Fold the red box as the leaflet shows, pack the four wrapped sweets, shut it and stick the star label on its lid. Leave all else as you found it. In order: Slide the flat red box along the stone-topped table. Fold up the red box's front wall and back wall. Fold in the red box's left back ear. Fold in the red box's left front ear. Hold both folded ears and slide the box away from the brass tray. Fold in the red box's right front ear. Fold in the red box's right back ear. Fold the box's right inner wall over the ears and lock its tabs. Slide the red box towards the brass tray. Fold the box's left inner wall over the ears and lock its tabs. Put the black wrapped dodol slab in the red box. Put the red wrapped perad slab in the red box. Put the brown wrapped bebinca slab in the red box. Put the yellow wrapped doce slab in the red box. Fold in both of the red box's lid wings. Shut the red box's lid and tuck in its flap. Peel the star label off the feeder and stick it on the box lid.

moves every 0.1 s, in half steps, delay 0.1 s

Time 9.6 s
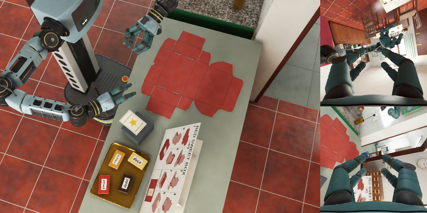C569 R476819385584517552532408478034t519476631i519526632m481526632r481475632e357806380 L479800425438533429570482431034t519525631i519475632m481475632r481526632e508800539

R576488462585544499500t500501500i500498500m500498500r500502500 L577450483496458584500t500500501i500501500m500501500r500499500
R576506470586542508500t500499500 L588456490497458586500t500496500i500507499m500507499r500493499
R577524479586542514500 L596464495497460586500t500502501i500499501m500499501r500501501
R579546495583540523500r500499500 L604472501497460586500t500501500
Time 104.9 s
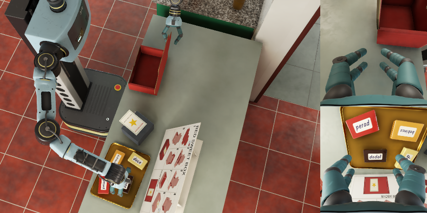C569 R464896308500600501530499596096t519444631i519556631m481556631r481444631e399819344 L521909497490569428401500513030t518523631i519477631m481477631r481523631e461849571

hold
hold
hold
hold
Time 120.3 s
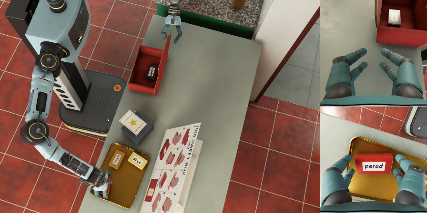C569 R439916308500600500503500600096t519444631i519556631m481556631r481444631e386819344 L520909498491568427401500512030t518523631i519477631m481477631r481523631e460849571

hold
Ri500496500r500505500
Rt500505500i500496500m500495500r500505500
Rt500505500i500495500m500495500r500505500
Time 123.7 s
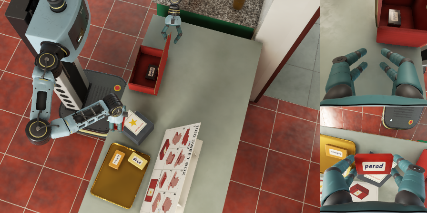C569 R458888380500600499515501599081t519452631i519549631m481549631r481452631e393817343 L521909498491568427401500512030t518523631i519477631m481477631r481523631e460849571

R530500631502504500500e625510525
R530500631502504500500e629512536
R530502631502504500500e628512546
R532504629502506500500e625514559
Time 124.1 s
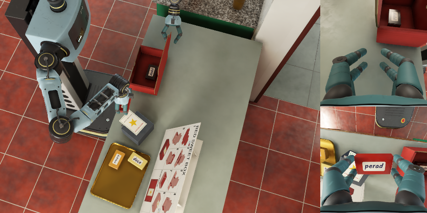C569 R464888402500600499517501598081t519452631i519549631m481549631r481452631e414819347 L521909498491568427401500512030t518523631i519477631m481477631r481523631e460849571

R534508625e618518570
R535510623502504498500e609518577
R535514619502504498500e600522586
R537516617502504498500e590520591
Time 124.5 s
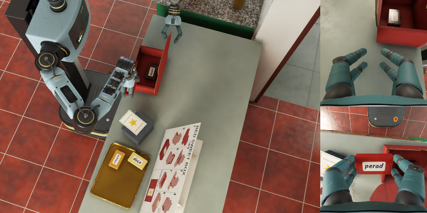C569 R470890424499600499520501598081t519452631i519549631m481549631r481452631e435821358 L521909498491568427401500512030t518523631i519477631m481477631r481523631e460849571

R537516617502504500500
R537516617502504500500
R537516617502506500500
R534516611
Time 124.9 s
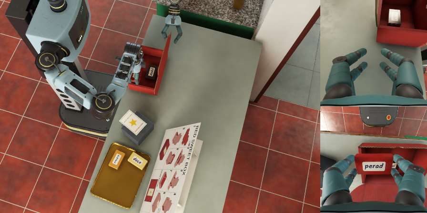C569 R476893443499600499523501597081t519452631i519549631m481549631r481452631e449825374 L521909499491568427401500512030t518523631i519477631m481477631r481523631e460849571

R523512578
R511506541
hold
R498498500502500498500
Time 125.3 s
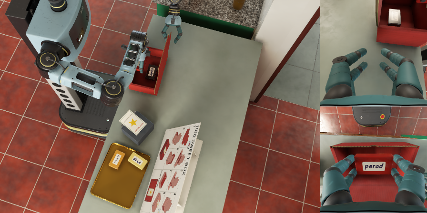C569 R481895458499600499525501597081t519452631i519549631m481549631r481452631e456828387 L521909499491568427401500512030t518523631i519477631m481477631r481523631e460849571

hold
hold
R498530498
R496562498
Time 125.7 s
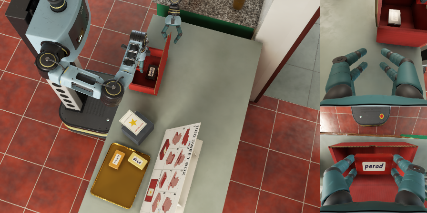C569 R481895459500600500525500597081t519452631i519549631m481549631r481452631e456828387 L521909499491568427401500512030t518523631i519477631m481477631r481523631e460849571

R494592497e495538513
R494598497
R496584498
R498562498t500504500i500493500m500493500r500506500
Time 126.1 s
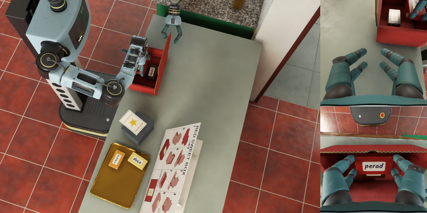C569 R481906459500600500525500597081t519452631i519549631m481549631r481452631e455834389 L521909499491568427401500512030t518523631i519477631m481477631r481523631e460849571

R498534498t500501500i500498500m500498500r500502500
R498514498t500499500i500501500m500501500r500499500
Rt500497500i500503500m500503500r500497500
Rt500495500i500505500m500505500r500495500
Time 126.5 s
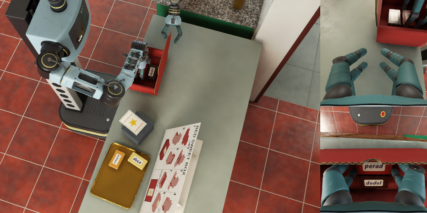C569 R481916458500600500525500597082t519452631i519550631m481550631r481451631e454837391 L521909499491568427401500512030t518523631i519477631m481477631r481523631e460849571

hold
Rt500496500i500502500m500502500
Rt500498500
hold
hold
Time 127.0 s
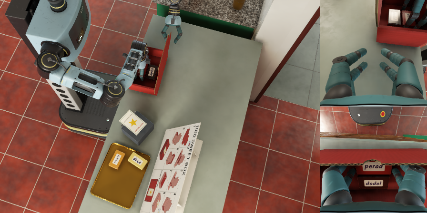C569 R481916459500600500525500597092t519446631i519554631m481554631r481447631e454837391 L521909499491568427401500512030t518523631i519477631m481477631r481523631e460849571

hold
hold
R498498496
hold
R498500496
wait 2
R498466498
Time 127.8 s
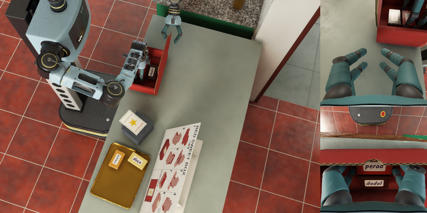C569 R481916458500600500525500597092t519446631i519554631m481554631r481447631e454837390 L521909499491568427401500512030t518523631i519477631m481477631r481523631e460849571

R498434498
R498410498
R498404496500502500500t500498500i500502500m500502500r500497500
R494408483e501452474
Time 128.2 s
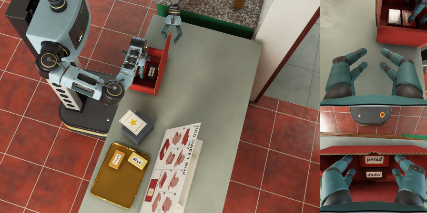C569 R481908458500600500525500597092t519446631i519554631m481554631r481447631e455834388 L521909499491568427401500512030t518523631i519477631m481477631r481523631e460849571

R492420463500504500500
R486446429500504500500
R481472399500506500500
R477490378
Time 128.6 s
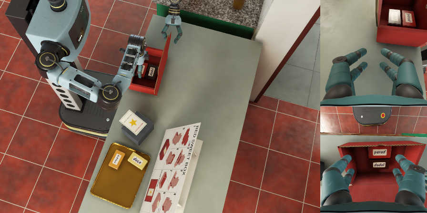C569 R479893451501600500527500596096t519444631i519556631m481556631r481444631e453827381 L521909499491568427401500512030t518523631i519477631m481477631r481523631e460849571

R476496370500506502500
R474500368
R474500368498506502500e412484413
R472500368498506500500e407478422
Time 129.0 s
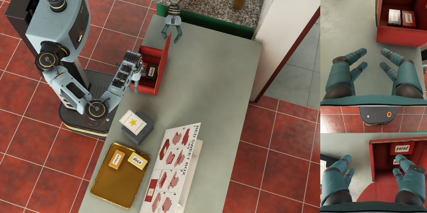C569 R476893429500600501530499596096t519444631i519556631m481556631r481444631e441824364 L521909499491568427401500512030t518523631i519477631m481477631r481523631e460849571

R472500368498506500500
R470500370
R468500371498504502500
R466500371498506502500
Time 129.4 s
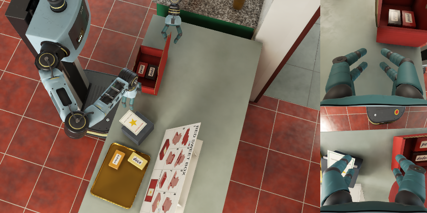C569 R471893407501600501532499595096t519444631i519556631m481556631r481444631e424821351 L521909499491568427401500512030t518523631i519477631m481477631r481523631e460849571

R464502371498506500500
R464500371498506500500
R464500371498506500500
R466500371
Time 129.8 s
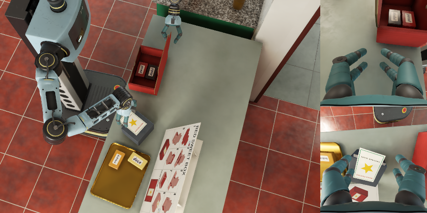C569 R466893385500600501536499593096t519444631i519556631m481556631r481444631e405819345 L521909498491568427401500512030t518523631i519477631m481477631r481523631e460849571

R466500371498504500500
R466500371498506500500
R466500371498506500500
R467506377498506500500
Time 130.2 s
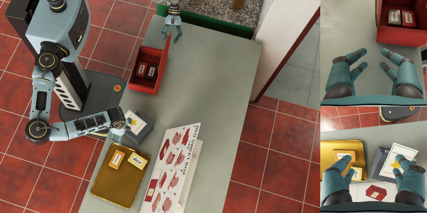C569 R460893363500600501538499592096t519444631i519556631m481556631r481444631e390817343 L521909498491568427401500512030t518523631i519477631m481477631r481523631e460849571

R467514383498506500500
R468540395
R472560408498504500500
R479552438
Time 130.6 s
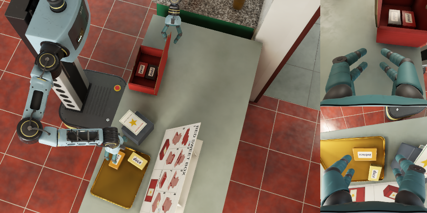C569 R455897343500600501541499591096t519444631i519556631m481556631r481444631e382816344 L520909498491568427401500512030t518523631i519477631m481477631r481523631e460849571

R489530469498502500500
hold
hold
hold
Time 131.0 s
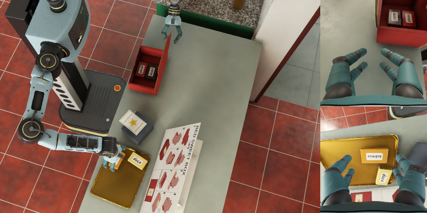C569 R453902337500600500542500591096t519444631i519556631m481556631r481444631e383817344 L521909498491568427401500512030t518523631i519477631m481477631r481523631e460849571

hold
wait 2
R500500504
hold
hold
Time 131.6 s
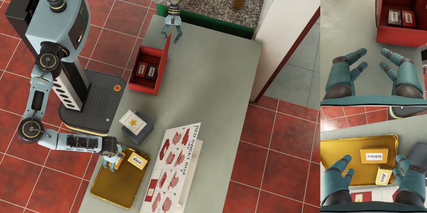C569 R453902337500600500542500591096t519444631i519556631m481556631r481444631e383817344 L521909498491568427401500512030t518523631i519477631m481477631r481523631e460849571

R498498502
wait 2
R498526500
R498552500
R498562500
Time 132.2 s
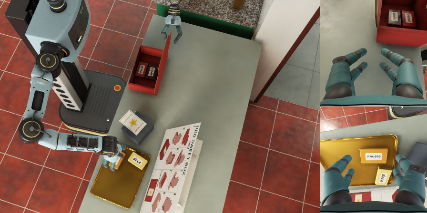C569 R453903338500600500542500591096t519444631i519556631m481556631r481444631e383817344 L520909498491568427401500512030t518523631i519477631m481477631r481523631e460849571

R500554502
R498542502
R498534502
R498520502
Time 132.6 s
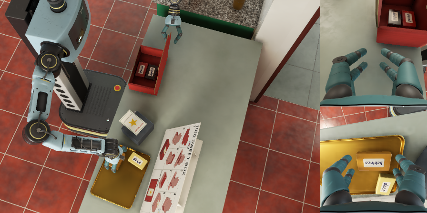C569 R453912337500600500542500591096t519444631i519556631m481556631r481444631e387819344 L521909498491568427401500512030t518523631i519477631m481477631r481523631e460849571

hold
hold
Rt500505500i500495500m500495500r500505500
hold
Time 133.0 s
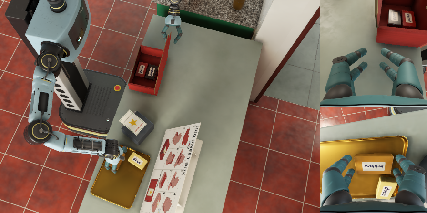C569 R453916338500600500542500591096t519444631i519556631m481556631r481444631e389820344 L521909498491568427401500512030t518523631i519477631m481477631r481523631e460849571

R498498500t500505500i500495500
Rt500505500i500495500m500495500r500505500
Rt500505500i500495500m500495500r500505500
Rt500505500i500495500
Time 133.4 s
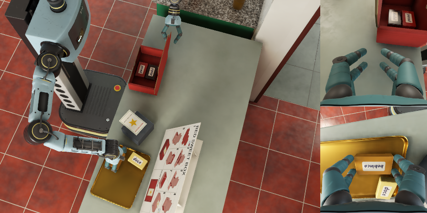C569 R453916338500600500542500591086t519449631i519551631m481551631r481448631e389820344 L521909498491568427401500512030t518523631i519477631m481477631r481523631e460849571

Rt500501500i500499500m500501500r500500499
Rt500504501i500494501m500495501r500505501
Rt500507501i500490501m500490501r500509501
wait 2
R498476502
R498450502500502500500
R498416502500512500500
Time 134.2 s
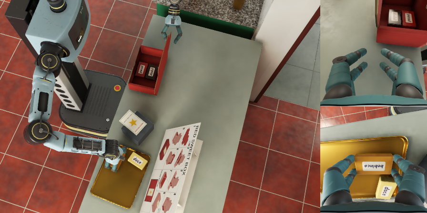C569 R453915338500600500542500591081t519452631i519549631m481549631r481452631e388820344 L521909498491568427401500512030t518523631i519477631m481477631r481523631e460849571

R501396506500520500500
R504390516500528500500
R507398529500530500500
R512422551500532500500
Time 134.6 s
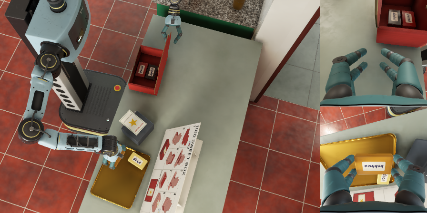C569 R453900338500600500551500586081t519452631i519549631m481549631r481452631e382816344 L520909498491568427401500512030t518523631i519477631m481477631r481523631e460849571

R518444574500532500500
R523468598502532500500
R529484616502530500500
R530494626502530500500
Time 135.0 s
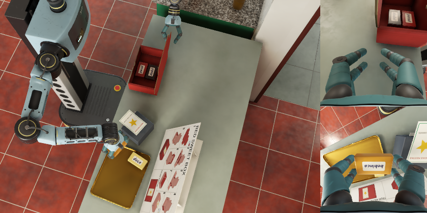C569 R456889349500600499566500575081t519452631i519549631m481549631r481452631e382816344 L520909498491568427401500512030t518523631i519477631m481477631r481523631e460849571

R532498629500530500500
R530500631500530500500
R530500631502532500500e589514502
R530498631502532500500
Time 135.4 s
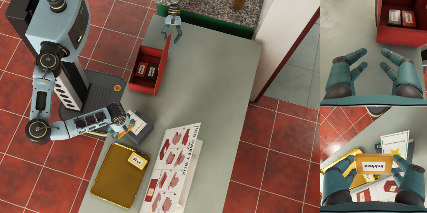C569 R462889371500600499578501562081t519452631i519549631m481549631r481452631e392818343 L521909498491568427401500512030t518523631i519477631m481477631r481523631e460849571

R530498629502532500500
R530498629502530500500
R532498631502530498500
R532500629502530498500
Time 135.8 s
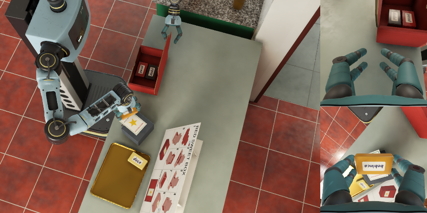C569 R468889393500600499588501547081t519452631i519549631m481549631r481452631e409821345 L521909498491568427401500512030t518523631i519477631m481477631r481523631e460849571

R532502629502532500500e615522556
R534504625502532500500e609518563
R535506621500532500500
R535508617500530498500
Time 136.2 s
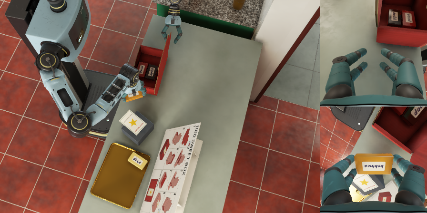C569 R473889412500600500595501532081t519452631i519549631m481549631r481452631e429825354 L521909498491568427401500512030t518523631i519477631m481477631r481523631e460849571

R537510617502530498500
R537510615502532498500
R539512615502532498500
R539510615502532498500e563516600
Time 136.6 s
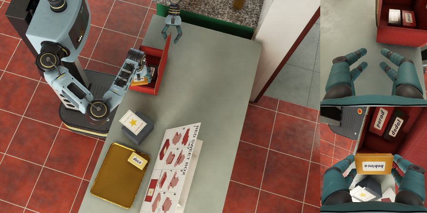C569 R480891435499600499599501512081t519452631i519549631m481549631r481452631e444829368 L521909499491568427401500512030t518523631i519477631m481477631r481523631e460849571

R539512615502530498500e555512603
R536512613502530498500e548512607
R536512613502532498500e540512612
R538510613502532498500
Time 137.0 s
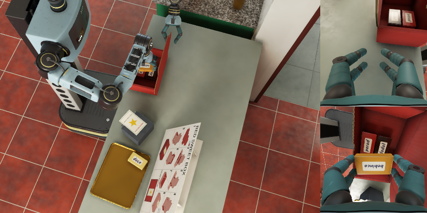C569 R487893455499600499600500493081t519452631i519549631m481549631r481452631e454831386 L521909499491568427401500512030t518523631i519477631m481477631r481523631e460849571

R538510607502530498500
R526506574502520498500
R512502537
R503500510502504498500
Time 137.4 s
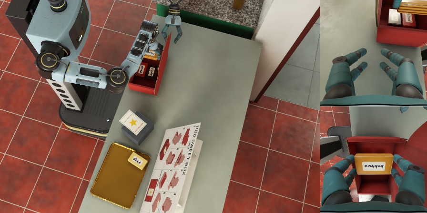C569 R493895473499600499597501477081t519452631i519549631m481549631r481452631e459833405 L521909499491568427401500512030t518523631i519477631m481477631r481523631e460849571

hold
hold
hold
R498498498
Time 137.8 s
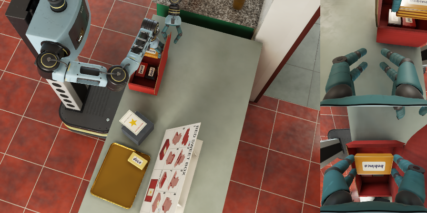C569 R494895474500600500597500475081t519452631i519549631m481549631r481452631e459833406 L521909498491568427401500512030t518523631i519477631m481477631r481523631e460849571

R498502498
R504518498
R508540497
R506562497
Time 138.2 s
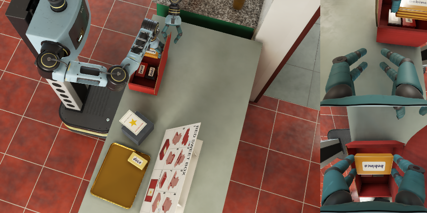C569 R494896474500600500597500475081t519452631i519549631m481549631r481452631e459834406 L521909499491568427401500512030t518523631i519477631m481477631r481523631e460849571

R502576498
R498576498
R498568498
R498552498
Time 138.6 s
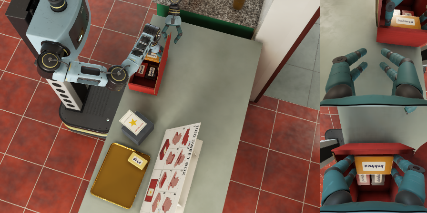C569 R495906474500600500597500475081t519452631i519549631m481549631r481452631e457839409 L521909499491568427401500512030t518523631i519477631m481477631r481523631e460849571

R498540498t500504500i500493500m500493500r500506500e495512513
R498522498t500501500i500498500m500498500r500502500
Rt500499500i500501500m500501500r500499500
Rt500497500i500503500m500503500r500497500
